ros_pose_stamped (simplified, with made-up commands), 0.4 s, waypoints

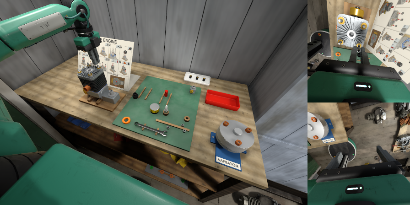R 397 -423 254, 0 0 -100, 0 -100 0, 110. L 557 513 240, 0 -1 -100, 100 5 0, 12. Base. Head 22 46. Camera 128 30 547, 64 26 -73, 37 -93 0
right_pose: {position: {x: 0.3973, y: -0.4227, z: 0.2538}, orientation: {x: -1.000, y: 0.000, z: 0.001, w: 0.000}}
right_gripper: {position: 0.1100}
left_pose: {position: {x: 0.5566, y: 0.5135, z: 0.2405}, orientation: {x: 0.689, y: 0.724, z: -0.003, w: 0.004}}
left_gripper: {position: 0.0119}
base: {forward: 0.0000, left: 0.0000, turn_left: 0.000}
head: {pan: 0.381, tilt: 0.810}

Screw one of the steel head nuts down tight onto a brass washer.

right_pose: {position: {x: 0.3974, y: -0.4227, z: 0.2538}, orientation: {x: -1.000, y: 0.000, z: 0.000, w: 0.000}}
left_pose: {position: {x: 0.5572, y: 0.5140, z: 0.2296}, orientation: {x: 0.689, y: 0.724, z: -0.003, w: 0.004}}
left_gripper: {position: 0.0003}
head: {pan: 0.379, tilt: 0.810}
